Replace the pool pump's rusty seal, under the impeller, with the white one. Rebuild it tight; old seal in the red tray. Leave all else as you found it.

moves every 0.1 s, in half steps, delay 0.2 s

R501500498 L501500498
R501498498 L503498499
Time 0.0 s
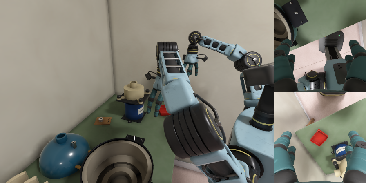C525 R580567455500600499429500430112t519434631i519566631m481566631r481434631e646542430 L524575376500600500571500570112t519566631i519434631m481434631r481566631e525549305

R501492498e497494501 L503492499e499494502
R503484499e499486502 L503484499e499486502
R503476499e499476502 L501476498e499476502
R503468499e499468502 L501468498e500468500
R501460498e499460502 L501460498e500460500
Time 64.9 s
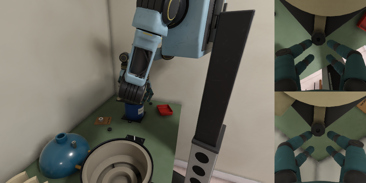C525 R479602504500600500414500449028t519478631i519522631m481521631r481478631e553534489 L510602441500600500586500551028t518521631i519477631m481479631r481521631e495552367

Rt500499500
hold
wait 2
R502498497
hold
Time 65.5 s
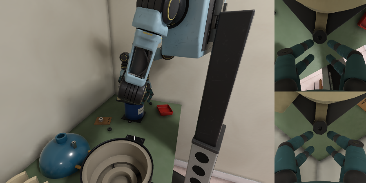C525 R479602505500600500414500449027t519479631i519521631m481521631r481478631e553534489 L510602441500600500586500551027t518522631i519479631m481479631r481521631e495552366

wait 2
R511500490500526500500t500497500i500503500m500503500r500497500 L494500506500514500500t500502500i500497500m500497500r500503500
R520500484500554500500 L485500512500528500500
R524500482500574500500 L483500515500540500500
R523498484500578500500r500499500 L484500514500542500500
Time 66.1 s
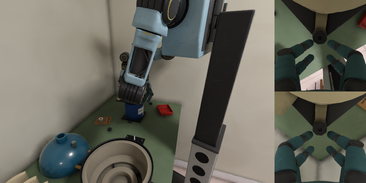C525 R480602504500600500411500455029t519477631i519522631m481522631r481477631e554535489 L509602441500600500588500548029t518523631i519478631m481478631r481522631e494552366

R515498491500560500500 L492498509500532500500
Rt500505500i500495500m500495500r500505500 L496498502t500496500i500505500m500505500r500495500
L499500497
Rr500505500 Lt500496500i500505500m500505500
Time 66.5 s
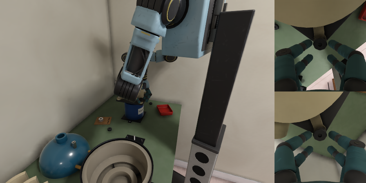C525 R483602502500600500400500491033t519476631i519524631m481524631r481476631e557538488 L507602443500600500596500529031t518524631i519476631m481476631r481524631e491551369

Rt500505500i500495500m500496500r500505500 Lt500496500i500505500m500505500r500495500
R501500498t500506498i500490497m500491497r500510497 L501500498t500499500i500502500m500501500r500499500
Rt500520491i500470485m500472486r500529486 Lt500487495i500522491m500521492r500479492
Rt500530483i500457471m500459472r500540472 Lt500475487i500539476m500536478r500464478
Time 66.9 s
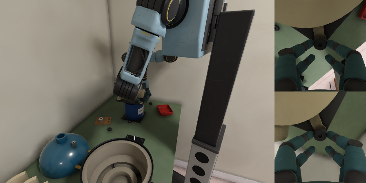C525 R483602502500600500400500495023t519481631i519520631m481518631r481482631e558539487 L507602443500600500596500527023t518520631i519480632m481482631r481518631e490551369

Rt500527485i500459473m500468478r500531478 Lt500471484i500543470m500539472r500461472
R501498498t500524488i500463477m500478485r500522485 Lt500475487i500539474m500524482r500476482
R501498498500496500500t500521490i500465480m500480488r500519488 L501500498502496501500t500476489i500538477m500523485r500478485
R499498497500488500500t500520491i500466481m500482489r500518489 L503498499502488501500t500478490i500537479m500521487r500479487
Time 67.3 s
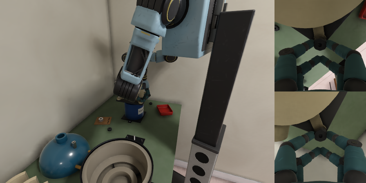C525 R483602502500600500400500495019t519483630i519518631m481505626r481495626e558539487 L507602443500600500596500527019t518517629i519482631m481495626r481505626e490551369

R495496497500462500500i500467482m500483490r500517490 L507498500500462500500t500478491i500536480m500520488r500480488e514506500
R491496496500436500500t500519492i500468483r500516490 L511496502500436500500t500479492i500535481m500519489r500481489
R489490495500420500500i500469483m500484490 L512492503500420500500t500480492i500534482m500518490r500482490
R490482493500422500500t500518492m500484491r500515491 L511482505500422500500t500481492i500532483m500517490r500484490
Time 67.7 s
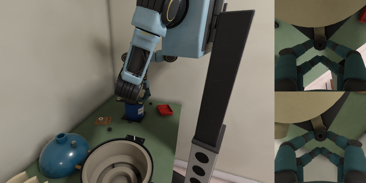C525 R482602502500600500401500484019t519483630i519518631m481505626r481495626e557538488 L507602444500600500593500538019t518517630i519482631m481495626r481505626e491551369

R493462496500446500500i500469484m500485491 L506468502500444500500t500482493i500530485m500515492r500486492
R500450504500478500500 L497456493500464500500t500484494i500528487m500513493r500487493
R512452536500528500500 L469456470502472501500i500527488m500512494r500489494e491500477
R529472569500572500500 L441468448502466501500t500485495i500525489m500511495r500490495e480498449
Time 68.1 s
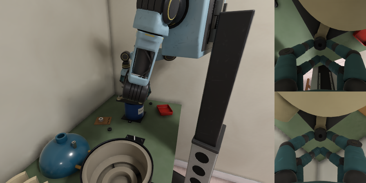C525 R481599502500600500414500448020t519483630i519518631m481505626r481495626e556536490 L508599444500600500572500570020t518517630i519482631m481495627r481505627e498553369

R549516586500606500500 L417504430500460500500t500486495m500510495e477496425
R562560585500622500500 L410544422500456500500i500524489m500509495r500491495e484496418
R574596569500630500500 L415586428497460501500t500487495i500523490r500492496e492494424
R585618553502632501500 L429614437499466502500i500522491m500508496e499496440
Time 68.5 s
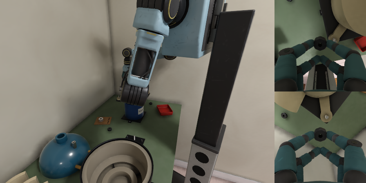C525 R485596512500600500402500483020t519483630i519518631m481505626r481495626e558535492 L500595437501600501557499582020t518518630i519482631m481494627r481505627e496553363

R595632530502634501500 L445634452499474502500t500488496r500493497e503496462
R601640510502634501500 L459644464501480503500e508500481
R605644489502632501500t500517493i500470484m500486492r500514492 L471648474502486501500e511504502
R606640473502626501500 L481648481502490501500e513506520
